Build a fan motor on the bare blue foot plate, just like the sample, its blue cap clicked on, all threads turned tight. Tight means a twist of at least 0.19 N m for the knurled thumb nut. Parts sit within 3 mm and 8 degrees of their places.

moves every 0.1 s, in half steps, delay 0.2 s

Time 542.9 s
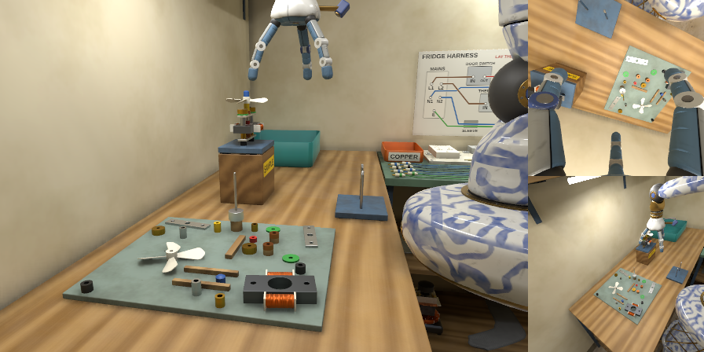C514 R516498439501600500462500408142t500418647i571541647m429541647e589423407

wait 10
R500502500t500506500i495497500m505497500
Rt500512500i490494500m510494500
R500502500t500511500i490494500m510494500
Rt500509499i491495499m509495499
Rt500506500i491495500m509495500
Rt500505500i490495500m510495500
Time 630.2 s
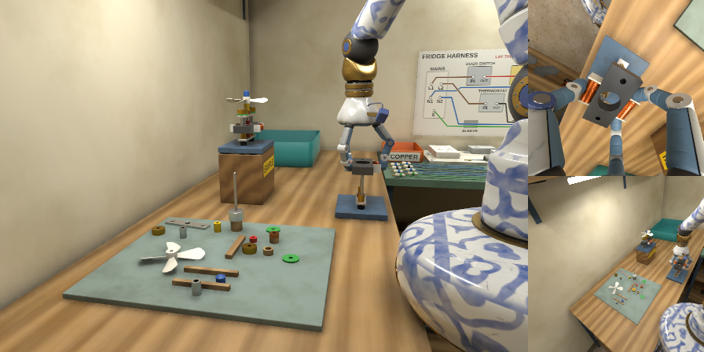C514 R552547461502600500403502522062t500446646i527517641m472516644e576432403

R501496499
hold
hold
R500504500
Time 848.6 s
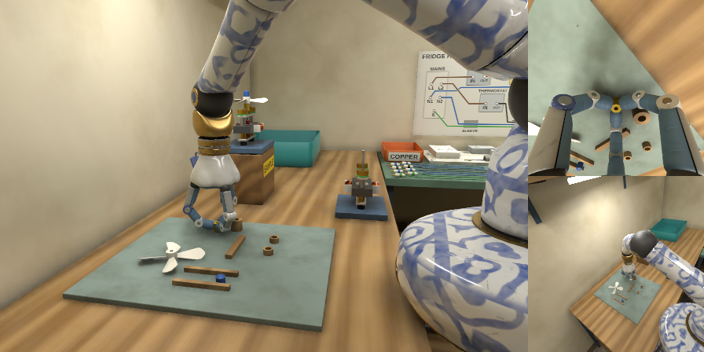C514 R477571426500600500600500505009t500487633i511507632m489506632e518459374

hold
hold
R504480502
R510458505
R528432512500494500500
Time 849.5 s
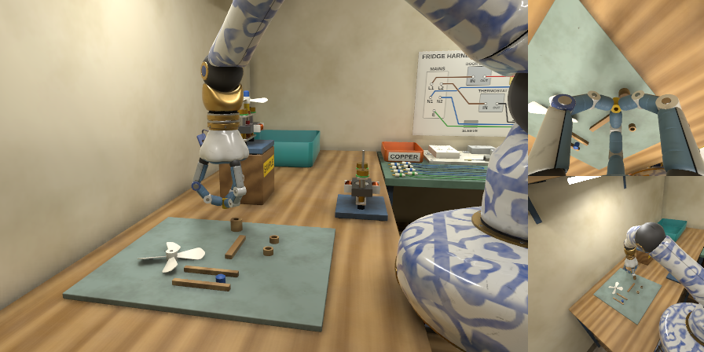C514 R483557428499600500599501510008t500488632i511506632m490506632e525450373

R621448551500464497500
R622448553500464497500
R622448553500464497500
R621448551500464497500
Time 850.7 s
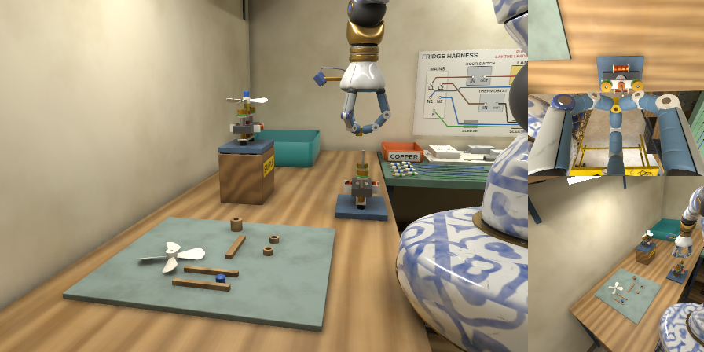C514 R554530458500600500570500572008t500488632i511506632m490506632e562428387

hold
hold
hold
hold
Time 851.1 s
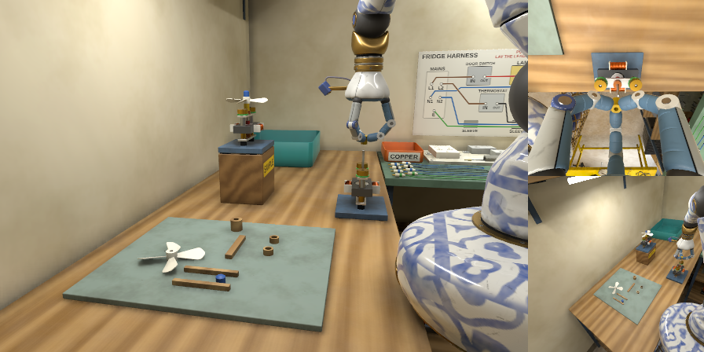C514 R556534459500600500569500572008t500488632i511506632m490506632e561429389

hold
Ri491494493m509497494
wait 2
R501502501
R501506504500500503500
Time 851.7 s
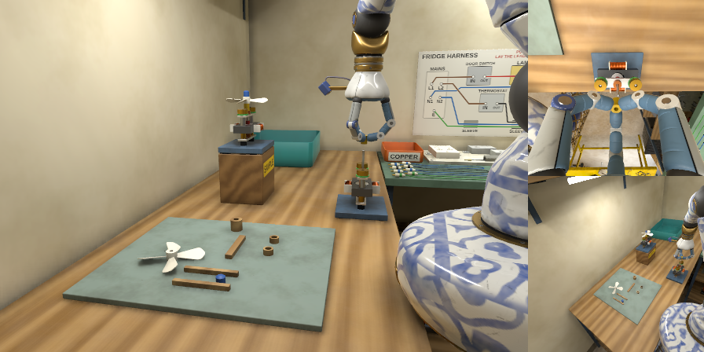C514 R556534459500600500569500572008t500488632i511506632m490506632e561429389

R500508506501502504500
R500510503
R500510500
R500510500
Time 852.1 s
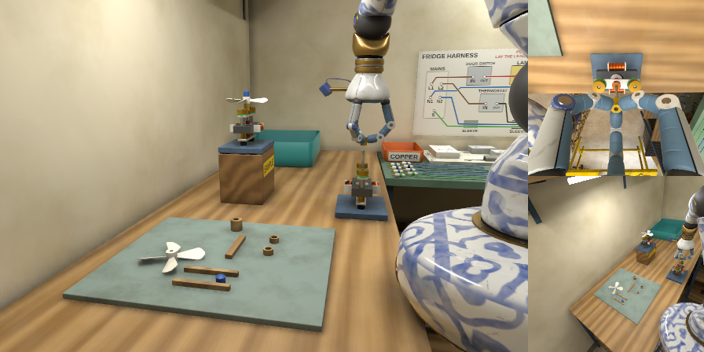C514 R556535460498600500570501572008t500488632i511506632m490506632e560430390

R500512500
R500512500
R500508500
hold
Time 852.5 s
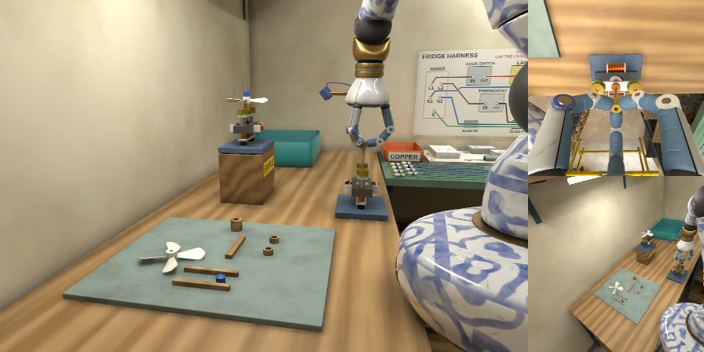C514 R556538460498600501570501571008t500488632i511506632m490506632e560430391

R500500500
hold
hold
R500510500
R500524500
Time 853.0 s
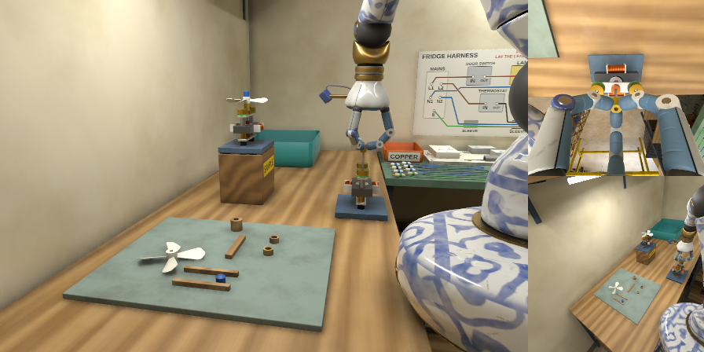C514 R556539460498600501570501572008t500488632i511506632m490506632e559431392

R500534500
R500538500
R500530500
R500520500
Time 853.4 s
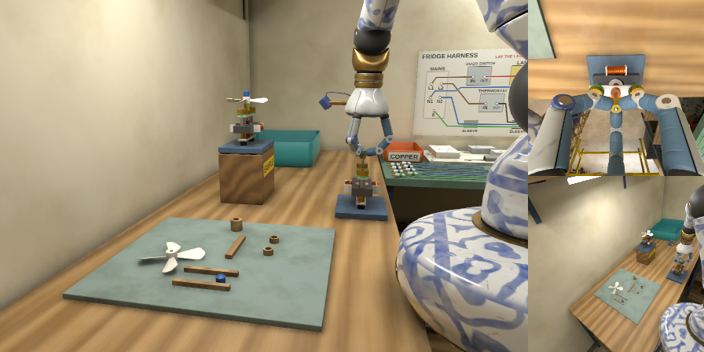C514 R556544460498600500570501572008t500488632i511506632m490506632e558432394

hold
R500502500m508496495
hold
hold
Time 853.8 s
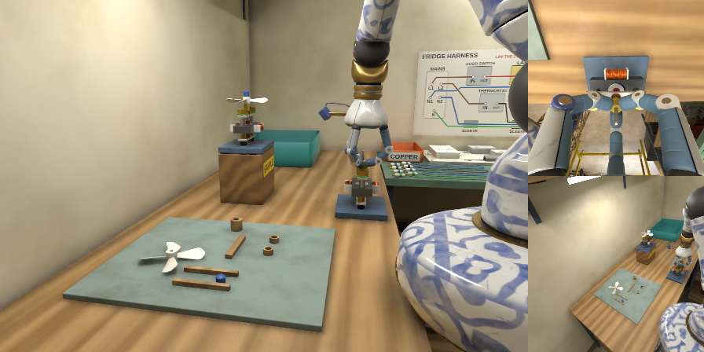C514 R556548460498600500570501571008t500488632i511506632m490506632e556434396

hold
hold
R500500500t500504497i493496495m506497496
R500502500t500501499i497498499m502499499
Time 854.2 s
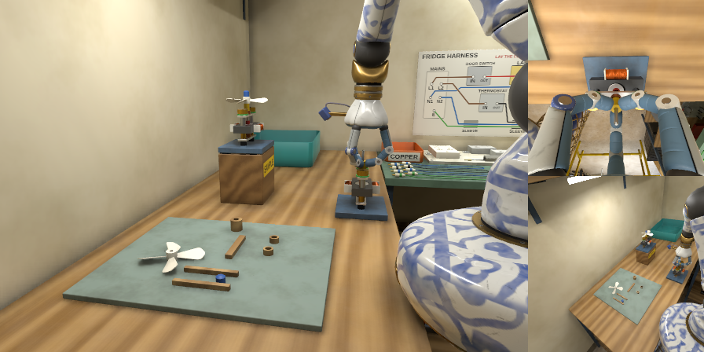C514 R556548460498600501570501571008t500488632i511506632m490506632e556434396

R500500500t500499500i501500500m499500500
R500498500t500499500i501501500m499501500
R500496500t500498500i502501500m499501500
R500494500t500498500m498501500
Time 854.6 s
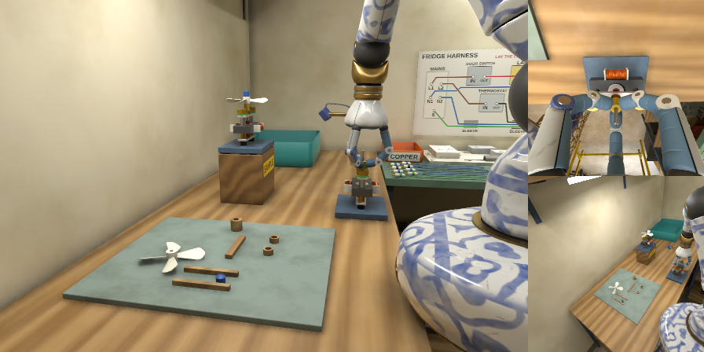C514 R556548460498600501570501571010t500487632i511506633m489506632e556434396

R500482500t500494500i505503500m494503500
R500464500
R499428499
R493404493
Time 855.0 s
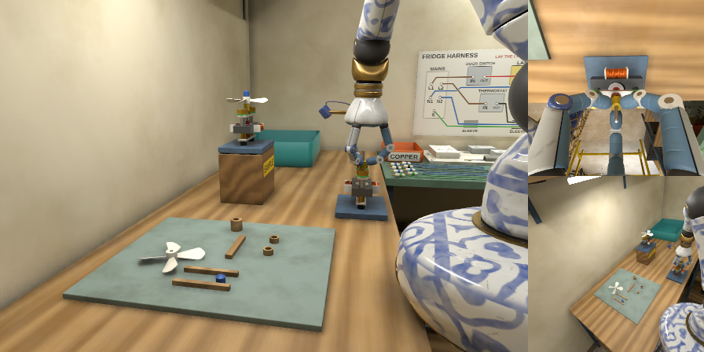C514 R556546460498600501570501571016t500483632i514508633m487508632e557433395

R462424470500506500500
R423462446499512499500
R399498432499518499500
R392520428497520500500
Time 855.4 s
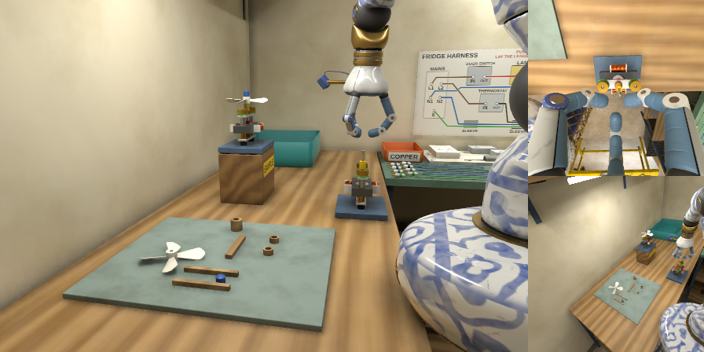C514 R552530457498600501571501570024t500480632i517510633m483510632e563428386

R390528425497520500500
R390528425499520501500
R390528422499522501500
R390528422499522501500e445522464
